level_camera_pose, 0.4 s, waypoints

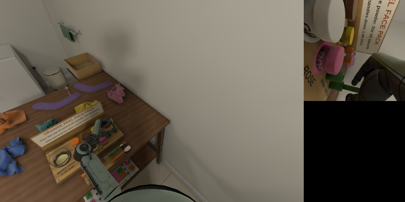R -253 724 513, 69 45 57, -59 -11 80, 12, tips 20 35 148, 20 78 150, 8 52 86, -13 48 79. Base. Head 0 44. Camera 814, 0 70 72, 100 0 0
R437681378569545557441489580012t500500500i500500500m500500500r500500500 B500500500 E500500

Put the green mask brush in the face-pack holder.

R430673373568547556442489580008t500499500i500498500m500500504r500500501
